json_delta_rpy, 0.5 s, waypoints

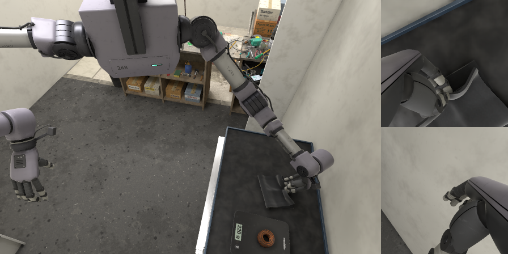R 378 -353 258, 0 0 -100, 100 0 0, 96, tips 15 -12 123, 26 105 124, 5 106 125, -16 106 122, -40 102 103. L 435 559 37, -7 -66 -75, -9 -74 67, 0, tips 14 -48 120, 21 -56 125, 5 -58 126, -11 -51 122, -29 -52 110. Base. Camera 752 89 928, -63 9 -77, 14 99 0

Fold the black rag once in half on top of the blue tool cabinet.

{"right": {"position": {"x": 0.0, "y": -0.2, "z": 0.1}}, "left": {"position": {"x": 0.8, "y": 2.7, "z": -7.8}, "rotation": {"roll": 0.0, "pitch": 0.2, "yaw": -0.2}, "thumb": {"thumb_x": 5.6, "thumb_y": -24.5, "thumb_z": -15.0}, "index": {"index_x": -1.8, "index_y": 19.6, "index_z": -9.1}, "middle": {"middle_x": 0.0, "middle_y": 11.4, "middle_z": -5.7}, "ring": {"ring_x": -0.1, "ring_y": 0.1, "ring_z": 0.0}, "little": {"little_x": -0.4, "little_y": -0.8, "little_z": 0.0}}}
